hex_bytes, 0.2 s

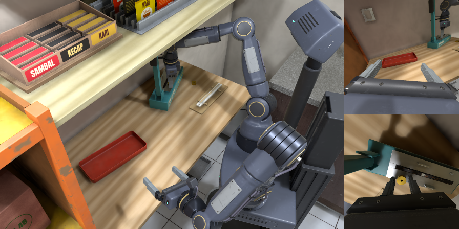R -6 905 1146, 0 100 0, -11 0 99, 36. L -33 845 567, -62 13 78, 78 27 57, 110. Base. Camera 998, 0 70 71, 100 0 0

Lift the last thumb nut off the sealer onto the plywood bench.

8008008008007FBCDFDC37FD7FD7FD800800800000800800800
